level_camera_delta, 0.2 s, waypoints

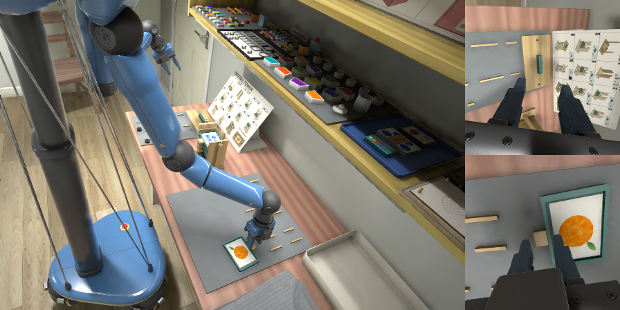R 234 906 603, 0 100 0, -85 0 -53, 31. L -185 644 1362, 47 85 24, 84 -52 16, 46. Base. Camera 954, 11 64 76, 99 -17 0

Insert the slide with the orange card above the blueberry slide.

R500500500 L501500500 B500500500
